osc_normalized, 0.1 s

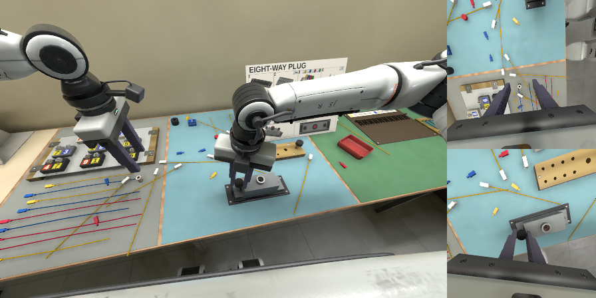R 352 -75 80, 0 0 -100, -35 -94 0, 25. L 420 210 147, 0 0 -100, -100 -7 0, 61. Base. Head -6 50. Camera 147 -8 482, 64 -6 -76, -10 -100 0

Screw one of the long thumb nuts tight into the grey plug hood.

[0.000, 0.000, 0.000, 0.000, 0.000, -0.310, 1.00, 0.000, 0.000, 0.000, 0.000, 0.000, 0.000, 0.05, 0.000, 0.000, 0.000, 0.000, 0.000]
